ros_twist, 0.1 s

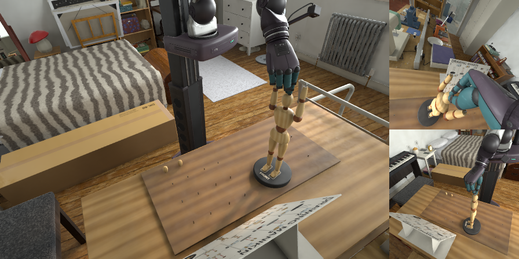R 566 -224 376, 14 10 -98, 64 -77 1, 0, tips 15 38 125, 17 49 125, 7 44 68, -10 41 60, -22 41 54. Base. Camera 764 -793 721, -55 53 -64, 74 67 -8

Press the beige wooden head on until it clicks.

twist: {linear: {x: 0.004, y: -0.004, z: 0.029}, angular: {x: 0.00, y: 0.00, z: 0.00}}
gripper: {position: 0.000}
thumb: {thumb_x: 0.000, thumb_y: 0.000, thumb_z: 0.000}
index: {index_x: 0.000, index_y: 0.000, index_z: 0.000}
middle: {middle_x: 0.000, middle_y: 0.000, middle_z: 0.000}
ring: {ring_x: 0.000, ring_y: 0.000, ring_z: 0.000}
little: {little_x: 0.000, little_y: 0.000, little_z: 0.000}
cmd_vel: {linear: {x: 0.000, y: 0.000}, angular: {z: 0.00}}
